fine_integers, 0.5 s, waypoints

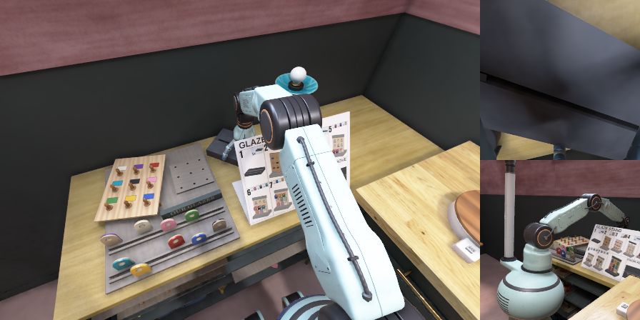R 632 -84 26, -1 0 -100, 81 59 -1, 142, tips 0 -97 136, 85 49 136, -88 50 134. Base. Camera 45 181 697, 61 -25 -75, -38 -92 0
63167,-8388,2587,-14169,-27964,54,14210,0,-9726,13583,8499,4928,13576,-8771,4973,13438,0,0,0

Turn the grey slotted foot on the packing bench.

63006,-7611,2583,-17294,-26099,-43,14210,100,-7390,14509,4090,3779,14849,-5177,2086,14953,12,3,-1
